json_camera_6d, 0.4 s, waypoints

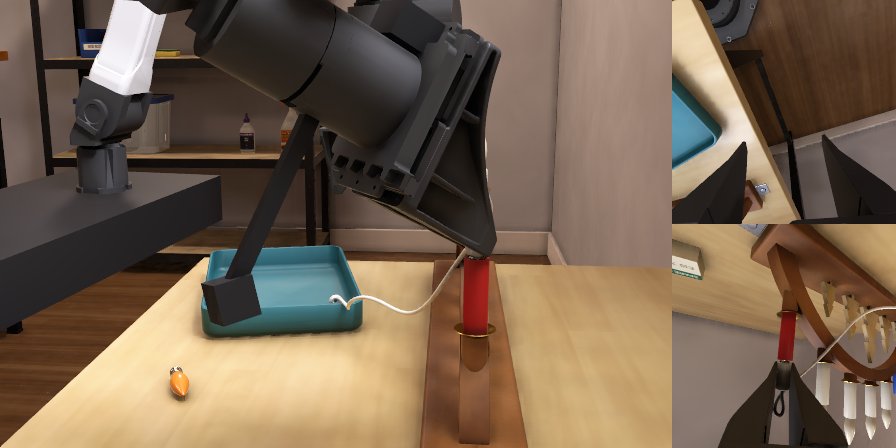R 80 8 496, 79 39 47, -42 -19 89, 13. L 15 -55 986, 8 97 23, 35 -24 91, 75. Camera 257, -1 -97 -23
{"right": {"position": [0.080, 0.008, 0.496], "rotation": [-0.433, 0.901, -0.014, -0.425, -0.190, 0.885], "gripper": 0.013}, "left": {"position": [0.015, -0.055, 0.986], "rotation": [-0.933, -0.012, 0.359, 0.351, -0.240, 0.905], "gripper": 0.075}}

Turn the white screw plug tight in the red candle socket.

{"right": {"position": [0.079, 0.008, 0.498], "rotation": [-0.495, 0.845, 0.205, 0.021, -0.224, 0.974], "gripper": 0.009}, "left": {"position": [0.015, -0.055, 0.986], "rotation": [-0.933, -0.012, 0.360, 0.352, -0.240, 0.905], "gripper": 0.075}}
